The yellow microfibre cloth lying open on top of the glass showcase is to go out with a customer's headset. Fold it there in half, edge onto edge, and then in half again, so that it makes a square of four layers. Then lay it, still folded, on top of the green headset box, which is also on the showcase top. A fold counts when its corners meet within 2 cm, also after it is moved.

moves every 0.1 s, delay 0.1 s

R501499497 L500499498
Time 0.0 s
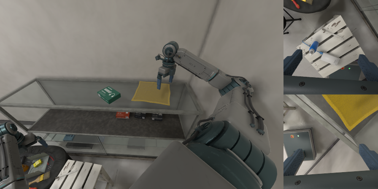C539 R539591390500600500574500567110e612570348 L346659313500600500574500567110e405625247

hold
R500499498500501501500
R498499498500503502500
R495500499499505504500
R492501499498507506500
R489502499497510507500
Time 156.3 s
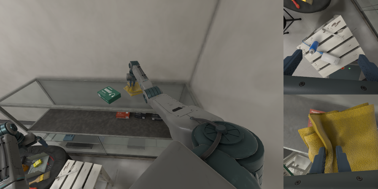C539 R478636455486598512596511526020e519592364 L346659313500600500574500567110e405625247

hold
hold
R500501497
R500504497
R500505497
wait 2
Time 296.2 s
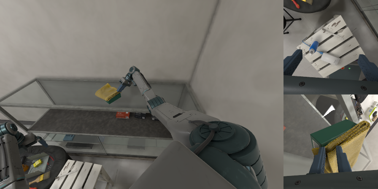C539 R452631426436573475455439435020e525607358 L346659313500600500574500567110e405625247

hold
R501498499500500500490
R500498498500500500490
R500498498500500500490
R500498498
R500498498500500500495
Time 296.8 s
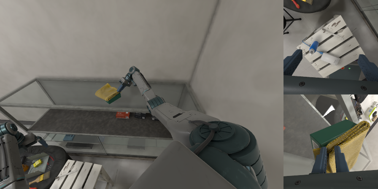C539 R452631426436573475456438435011e524607358 L346659313500600500574500567110e405625247

R501498499500500500495
hold
hold
R500498498
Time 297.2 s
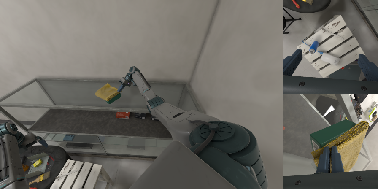C539 R452631426436573475456438435003e524607358 L346659313500600500574500567110e405625247

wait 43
R502497500
R504496502
R505496504
R505496504
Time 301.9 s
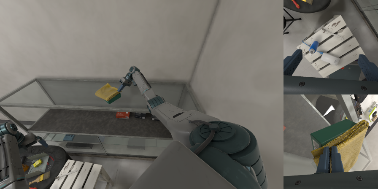C539 R452631427436573475456438435003e525607358 L346659313500600500574500567110e405625247

R504497503
hold
hold
hold
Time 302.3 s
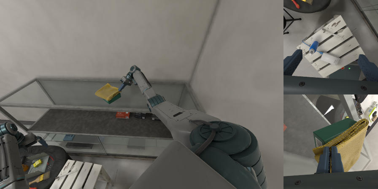C539 R454630428436573475456438435003e525605359 L346659313500600500574500567110e405625247

R500498498500500500511
hold
hold
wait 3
R501498498
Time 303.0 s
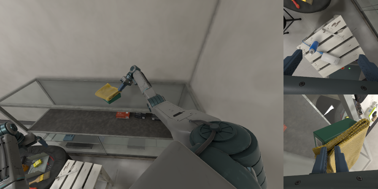C539 R453630428436573475456438435014e525605359 L346659313500600500574500567110e405625247

R504499502
R508499506
R511500510
R512500511
R514498511
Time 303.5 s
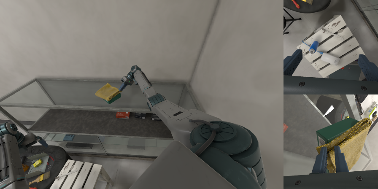C539 R456631431436573474456438435014e525602361 L346659313500600500574500567110e405625247

R514495509
R511493505
hold
R502497499
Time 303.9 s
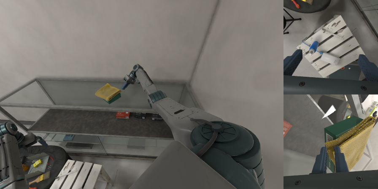C539 R460630434436573474456438435014e526599363 L346659313500600500574500567110e405625247

hold
hold
hold
R499492498503498497500
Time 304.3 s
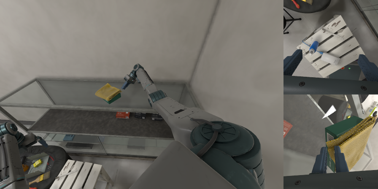C539 R460630434436573474456438435014e526599363 L346659313500600500574500567110e405625247

R497486498506495494500
R493482496509493489500
R488483494511492485500
R483487491513492483500
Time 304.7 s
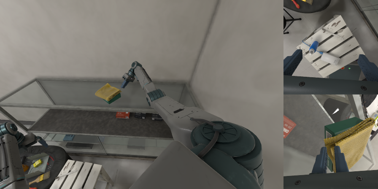C539 R459626434443579476455446429014e523597363 L346659313500600500574500567110e405625247

R480490490514492482500
R479493489514492482500
R479494488514492482500
R478497486513493482500
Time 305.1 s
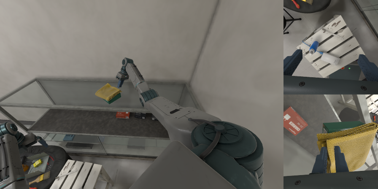C539 R452624431465593487453471416014e511596360 L346659313500600500574500567110e406625247

R476500484513494483500
R475503482513496484500
R476505482513496485500
R483508486510497489500
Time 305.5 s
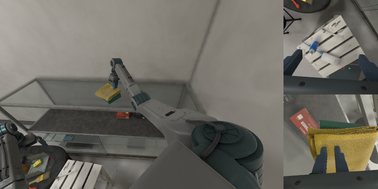C539 R444625426484599500455493411014e500598354 L346659313500600500574500567110e406625247

R491511492506498493500
R498509496
R501505499
hold
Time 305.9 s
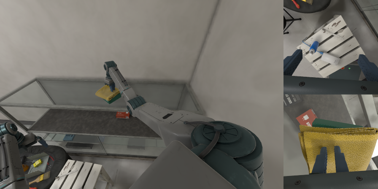C539 R441628424490599505456500410014e497600351 L346659313500600500574500567110e406625247

hold
hold
hold
R502501499
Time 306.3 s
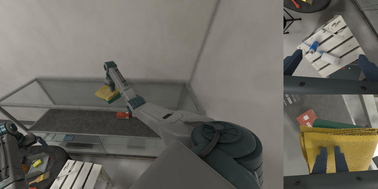C539 R441628425490599505456500410014e497600351 L346659313500600500574500567110e406625247

R503504500
R505505502
R505504504
R506502505
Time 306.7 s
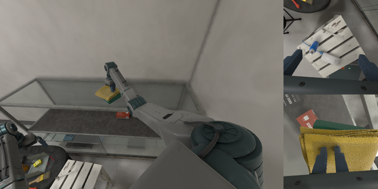C539 R442630425490599505456500410014e497600351 L346659313500600500574500567110e406625247

R506501505
R507501504
R506501503
R505501502
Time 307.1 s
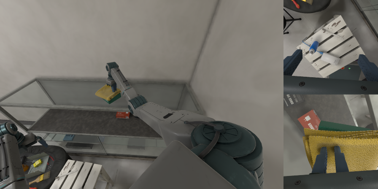C539 R444631427490599505456500410014e498600352 L346659313500600500574500567110e406625247

R504501502
hold
hold
hold
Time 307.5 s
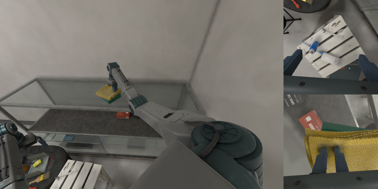C539 R445631428490599505456500410014e499600352 L346659313500600500574500567110e406625247

hold
hold
hold
R501500499
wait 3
R501500499
R500500498500501500500
R499500497500502500500
R497499496500504500500
R496499495500505500500
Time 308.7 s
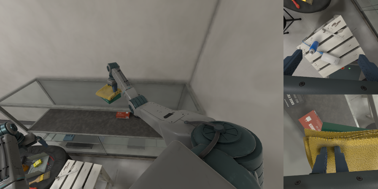C539 R444632428490599505455500410014e499600352 L346659313500600500574500567110e406625247

R495499494500506500500
R495500493500505500500
R496499494500504500500
hold
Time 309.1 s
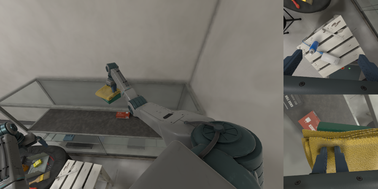C539 R443632427491599506450500414014e498601351 L346659313500600500574500567110e406625247

hold
hold
R498500497500502500500
R495499495500504500500
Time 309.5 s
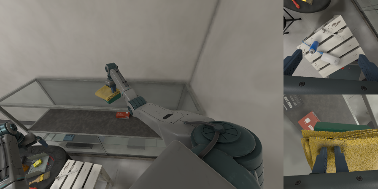C539 R442632426491599506448500414014e497601351 L346659313500600500574500567110e405625247

R492499492500506500500
R491499492500507500500
R493499493
R496497496
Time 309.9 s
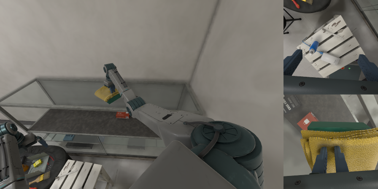C539 R440632424491599506443500418014e496601350 L346659313500600500574500567110e406625247

R499492498
R501486499
R504479499502500502500
R506476499503499504500
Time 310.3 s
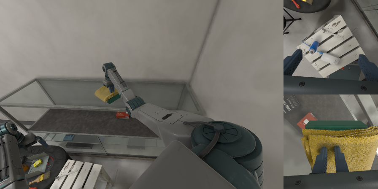C539 R439629424491599506442500419014e495601349 L346659313500600500574500567110e406625247

R506481498503499504500
hold
hold
hold
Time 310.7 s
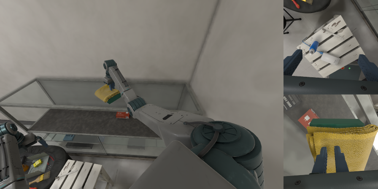C539 R441624424487599509443500418014e497602350 L346659313500600500574500567110e405625247

hold
R507498499501500502500
R515496499503500504500
R524495499504500506500
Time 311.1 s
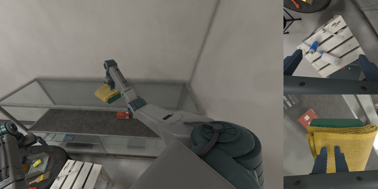C539 R442624424487599509443500418014e498602350 L346659313500600500574500567110e406625247

R529494499505500507500
R532494498505500508500
R532495498505500508500
R527495498504500507500
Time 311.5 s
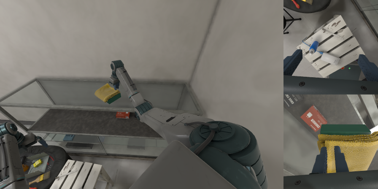C539 R452622424477596516443500418014e511613350 L346659313500600500574500567110e405625247

R521496498503500505500
R512497498502500503500
R506497498
hold
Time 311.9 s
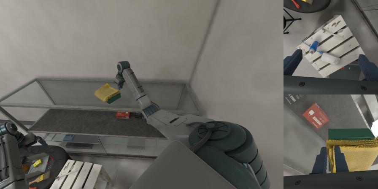C539 R457622424473594519443500418014e517616350 L346659313500600500574500567110e405625247

hold
hold
hold
hold
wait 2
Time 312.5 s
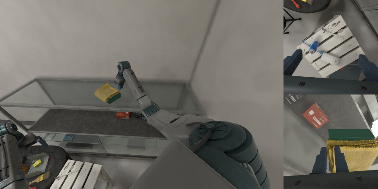C539 R457621424473594519443500418014e518616350 L346659313500600500574500567110e405625247

R500498498
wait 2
R500499499497500503508
R500501501494500505500
R500502502490500509500
R500504503487499511500
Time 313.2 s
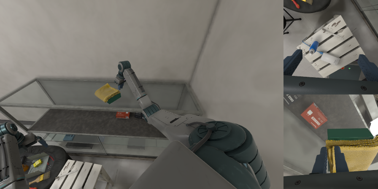C539 R457622424471594516443496418014e519616351 L346659313500600500574500567110e406625247

R499504503485499513500
R499504504484499514500
R498504504484500514500
R499504503485500514500
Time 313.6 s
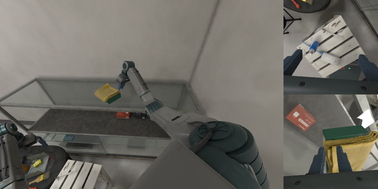C539 R457624425458591501445475420022e523612354 L346659313500600500574500567110e405625247

R498505503485500514500
R498505502485500514500
R495509500485500513500
R491513496486500511500
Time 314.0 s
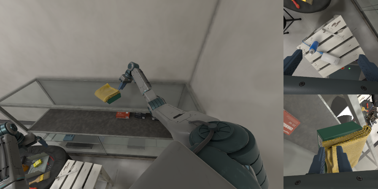C539 R456626427443580483452450428022e526607358 L346659313500600500574500567110e405625247

R489512492490500507500
R489507489
R490502487
R491500487
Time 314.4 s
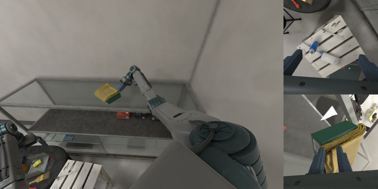C539 R453630425437573474457439434022e525608358 L346659313500600500574500567110e405625247

R494499490
hold
hold
hold
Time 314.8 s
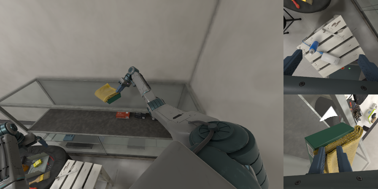C539 R451631423437573474457439434022e525609357 L346659313500600500574500567110e405625247

R498498500
R497498501
R497497501
hold
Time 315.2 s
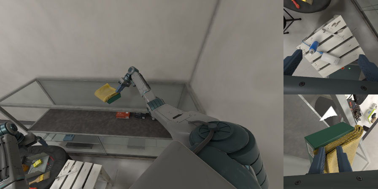C539 R450630423437573474457439434022e524608357 L346659313500600500574500567110e405625247

hold
hold
R500499498500500500478
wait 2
R500498498
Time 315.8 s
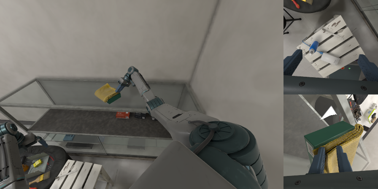C539 R450631423437573474457439434016e523608357 L346659313500600500574500567110e405625247

hold
hold
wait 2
R503497501
R504496503
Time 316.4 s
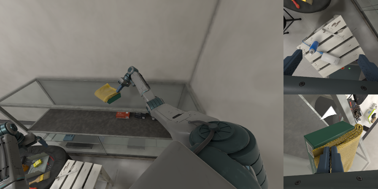C539 R450630423437573474457439434002e524608357 L346659313500600500574500567110e405625247

R506495505
R506495505
R505496504
hold
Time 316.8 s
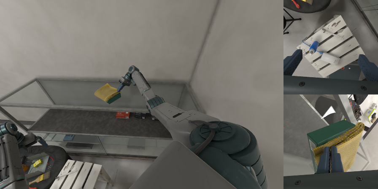C539 R451629426437573474457439434002e524606358 L346659313500600500574500567110e405625247

hold
hold
R502498498
R504498498
R505498498
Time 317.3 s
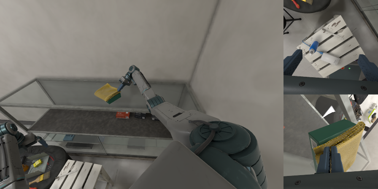C539 R452629426437573474457439434002e524606359 L346659313500600500574500567110e406625247

R505497498
R505497498
R505497498
hold
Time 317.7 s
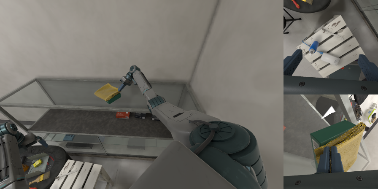C539 R454629426437573474457439434002e526607359 L346659313500600500574500567110e405625247

hold
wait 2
R499498499
R499498501
R498498502
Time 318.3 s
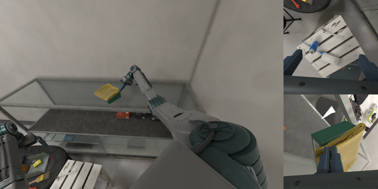C539 R454629426437573474457439434002e526607359 L346659313500600500574500567110e405625247

R498499503
R497499502
R498500502
hold
